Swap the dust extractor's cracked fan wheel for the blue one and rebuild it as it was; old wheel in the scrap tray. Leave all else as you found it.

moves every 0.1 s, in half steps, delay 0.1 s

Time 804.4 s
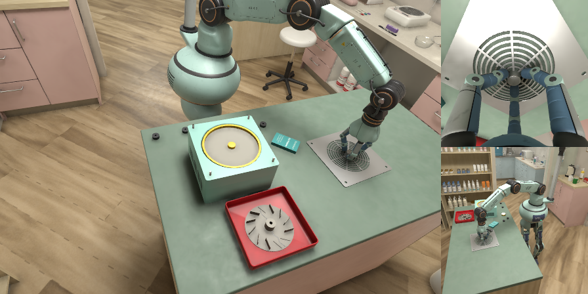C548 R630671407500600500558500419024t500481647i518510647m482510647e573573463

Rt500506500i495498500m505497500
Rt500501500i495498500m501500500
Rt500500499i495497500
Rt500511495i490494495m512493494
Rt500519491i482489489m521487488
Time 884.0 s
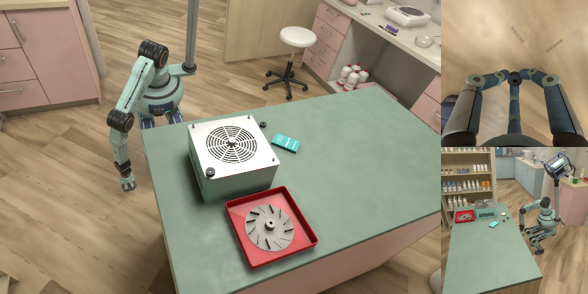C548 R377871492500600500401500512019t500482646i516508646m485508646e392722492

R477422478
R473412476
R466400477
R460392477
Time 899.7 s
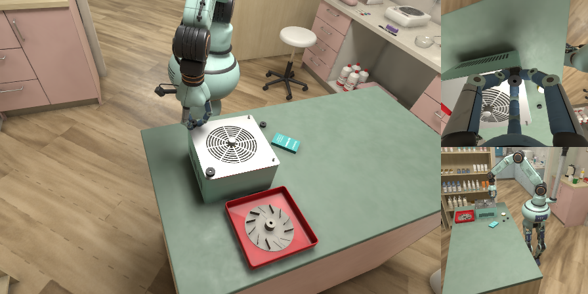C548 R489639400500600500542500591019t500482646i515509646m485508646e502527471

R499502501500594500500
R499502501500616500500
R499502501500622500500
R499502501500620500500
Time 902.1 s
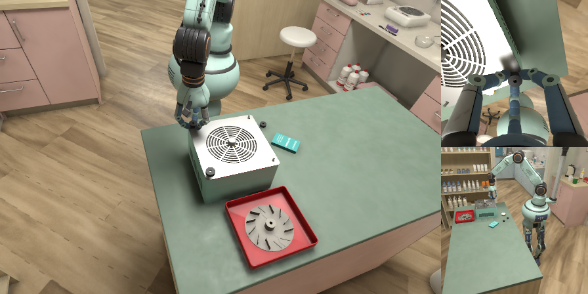C548 R489639400500600500437500578019t500483646i516509646m485509646e502527471

R500500500500602500500t500499500i501501500m499501500
R500500500500520500500t500497500i503502500m497502500
R500498503500432500500t500495500i504503500m496502500
R500498503500390500500
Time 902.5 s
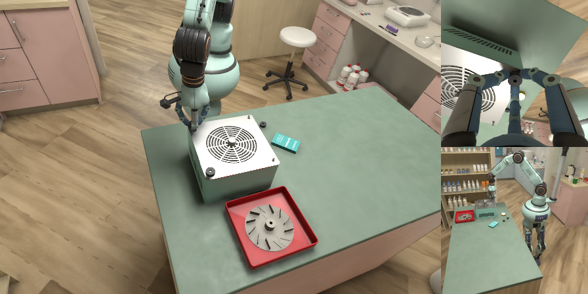C548 R489639400500600500471500596024t500480646i518510646m483511646e502527471

R500498500500382500500i502501500
R500498500500380500500i501501500m498501500
R500500500500378500500t500499500
R500500500500380500500
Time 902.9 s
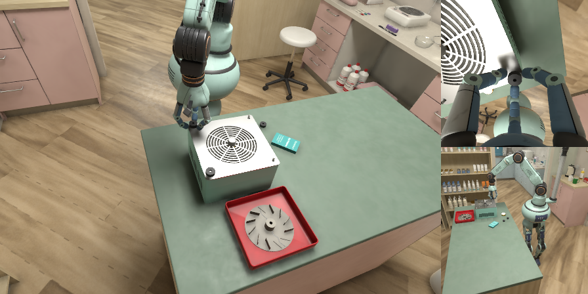C548 R489639401500600500407500538030t500477646i520512646m480512646e502527472

R500500500500382500500t500499500m499500500
R500500500500382500500t500499500
R500500500500380500500
R500500500500380500500
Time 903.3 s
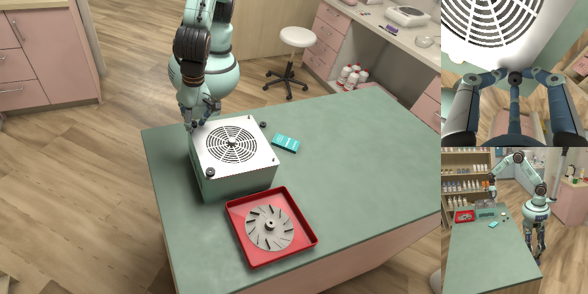C548 R489639401500600500412500452032t500476646i521512646m479512647e502527472

R500500500500380500500
R500500500500380500500
R500500500501380501500
R500500500501380501500
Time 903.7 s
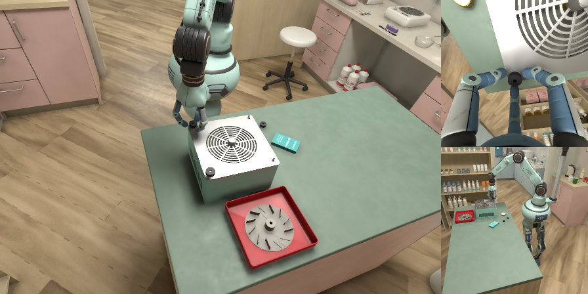C548 R489639401500600500484500401032t500476646i521512646m479512647e502527472

R500500500500380500500
R500500500500382500500
R500500500500380500500
R500500500500378500500
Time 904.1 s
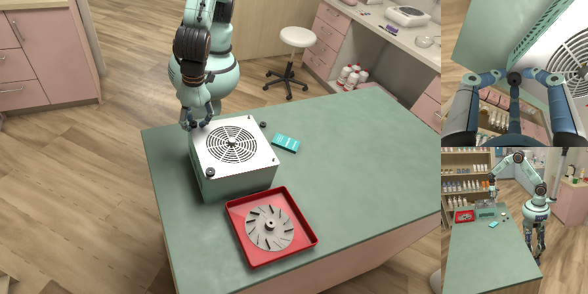C548 R489639401500600500566500425032t500476646i521512646m479512647e502527472

R500500500500378500500
R500500500500378500500
R500500500501380501500
R500500500501380501500
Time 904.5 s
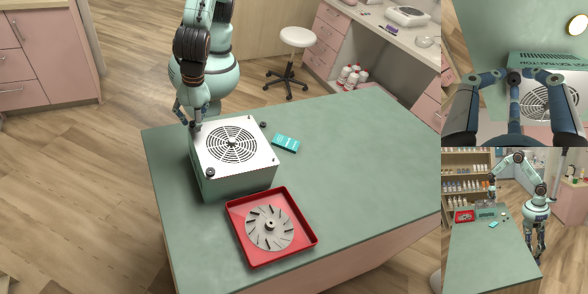C548 R489639401500600500599500517032t500476646i521512646m479512647e502527471

R500500500500380500500t500505500i496498500m504497500
R500500500500380500500
R500500500500390500500t500505500
R500500500500432500500t500505500i496498500m505498500
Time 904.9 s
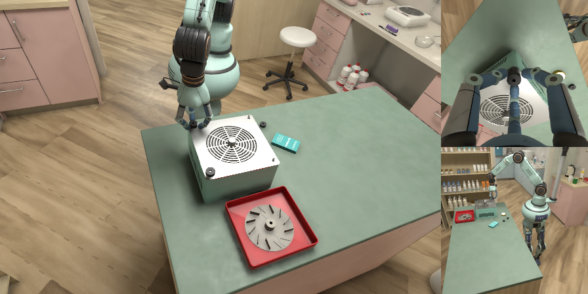C548 R489639401500600500550500587025t500479647i517510646m482510647e502527471

R500500500500476500500t500500499i496498500m504498500
Ri496498500m501500500
Rt500504498i498498498m504498498
R500500500500510500500t500510497i492495496m509495495
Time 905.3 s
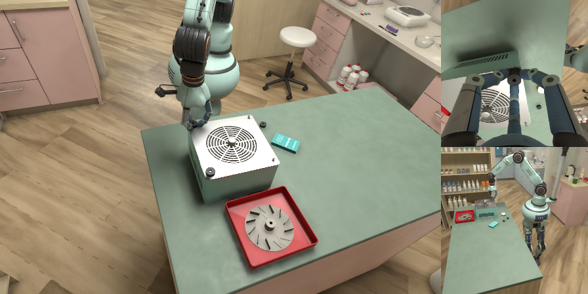C548 R489639401500600500540500592023t500479646i516509647m483509647e502527471

R500500500500550500500t500512496i489494494m513493494
R500500500500594500500m512493494
R501500501500616500500t500511496i488494494
R501500501500622500500t500512495i486493493m513492493
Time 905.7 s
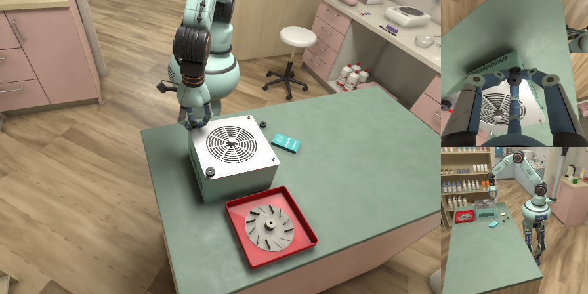C548 R489639401500600500578500563020t500481646i516509646m485509646e502527471

R501500501500618500500t500513494i485492491m515491491
R501500501500618500500t500514494i484491491
R501500501500622500500m516490491
R500500500500620500500
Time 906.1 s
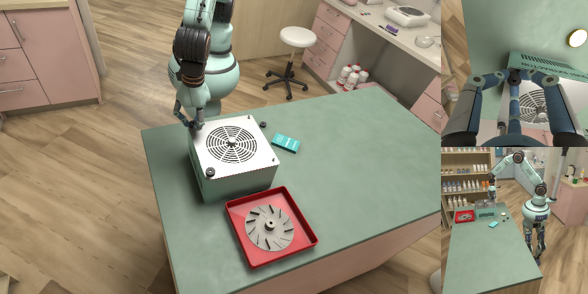C548 R489639401500600500598500479019t500482647i515509646m485508646e502527471

R501500501500620500500
R501498501499620499500
R501500501499622499500
R500500500500618500500
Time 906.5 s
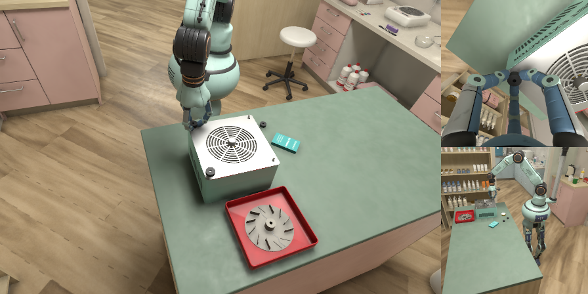C548 R489639401500600500544500410019t500482646i515509646m484509646e502527471

R500500500500620500500
R500500500500620500500
R500500500500620500500
R500500500500620500500
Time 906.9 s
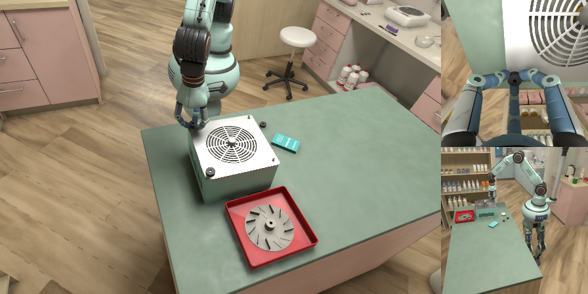C548 R489639401500600500447500415019t500482646i515509646m485509646e502527471

R501500501499620499500
R500500500499622499500
R500500500500622500500
R500500500500620500500
